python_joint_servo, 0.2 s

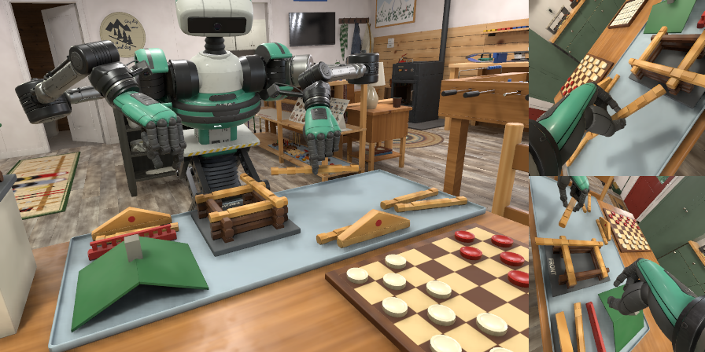R joints 90 67 -62 100 96 -69 -14, 570 -254 170, 0 1 -100, 71 70 1, 12, tips 15 28 125, 15 66 126, 6 43 74, -10 40 66, -22 39 59. L joints 104 47 -90 111 64 -62 46, 560 74 99, 0 0 -100, -91 42 0, 6, tips 16 -32 125, 16 -60 125, 7 -45 63, -10 -42 56, -22 -42 51. Torso joints 152. Base. Camera 1216 -326 340, -88 36 -32, 40 91 -6
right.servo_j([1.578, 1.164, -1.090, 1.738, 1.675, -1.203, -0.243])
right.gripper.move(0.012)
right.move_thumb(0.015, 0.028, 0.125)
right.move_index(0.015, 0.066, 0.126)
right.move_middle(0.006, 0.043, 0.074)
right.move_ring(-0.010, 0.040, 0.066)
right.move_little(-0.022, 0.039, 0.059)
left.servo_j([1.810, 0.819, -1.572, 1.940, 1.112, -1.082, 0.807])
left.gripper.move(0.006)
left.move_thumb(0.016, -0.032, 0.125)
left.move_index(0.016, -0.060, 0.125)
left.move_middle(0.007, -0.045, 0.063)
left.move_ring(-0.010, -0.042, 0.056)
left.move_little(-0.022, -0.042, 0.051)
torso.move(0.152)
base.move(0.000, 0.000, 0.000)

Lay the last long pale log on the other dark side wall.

right.servo_j([1.591, 1.212, -1.089, 1.736, 1.631, -1.205, -0.154])
right.move_thumb(0.015, 0.027, 0.125)
right.move_middle(0.006, 0.044, 0.074)
right.move_little(-0.021, 0.040, 0.059)
left.servo_j([1.808, 0.710, -1.550, 1.852, 1.237, -1.016, 0.581])
left.gripper.move(0.000)
left.move_thumb(0.017, -0.042, 0.122)
left.move_index(0.017, -0.051, 0.123)
left.move_ring(-0.011, -0.043, 0.056)
left.move_little(-0.021, -0.042, 0.051)
